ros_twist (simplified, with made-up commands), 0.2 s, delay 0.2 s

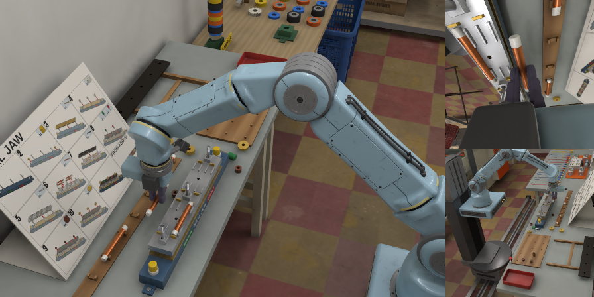R 662 7 97, 1 0 -100, 100 -1 1, 11. Base. Camera 237 784 1003, 25 -71 -66, -94 -33 0

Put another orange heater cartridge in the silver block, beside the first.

twist: {linear: {x: -0.050, y: 0.025, z: -0.039}, angular: {x: 0.00, y: -0.01, z: 0.02}}
gripper: {position: 0.006}
cmd_vel: {linear: {x: 0.000, y: 0.000}, angular: {z: 0.00}}
